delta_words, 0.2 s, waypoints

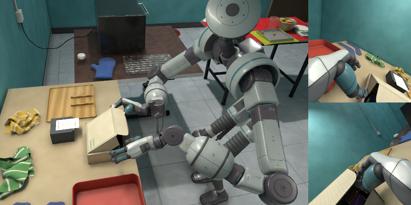R -177 942 1077, -77 28 -57, -62 -19 76, 4, tips 22 43 153, 30 68 155, 6 68 153. L -100 895 806, -65 60 48, 60 2 80, 78, tips 21 -9 153, 30 -108 155, 6 -107 154. Base. Camera 1047, 3 62 79, 100 -5 0

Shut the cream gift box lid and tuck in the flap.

R down 1 tipaway 0 close 4t500508498i499492497m500499500 L left 26 up 15 near 12 cw 7 tipright 6 open 8t500505500i500496500m500496500 B500500500
